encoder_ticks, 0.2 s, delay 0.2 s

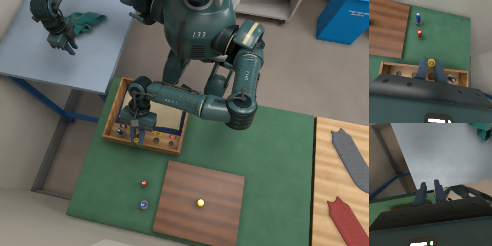R joints 114 80 -91 114 -76 109 -74, 357 -379 153, 0 0 -100, -94 -34 0, 20. L joints 111 19 -100 101 72 -88 -84, 529 57 145, 58 16 -80, 26 -97 0, 17. Torso joints 254. Base. Camera 620 315 961, -27 -17 -95, -53 85 0
3343,2955,1018,3344,1179,3289,1211,20,3315,2268,912,3192,2872,1051,1095,17,254,0,0,2048

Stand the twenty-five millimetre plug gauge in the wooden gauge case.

3343,2955,1018,3345,1178,3289,1211,20,3299,2317,895,3349,2850,1004,1242,0,254,0,0,2048
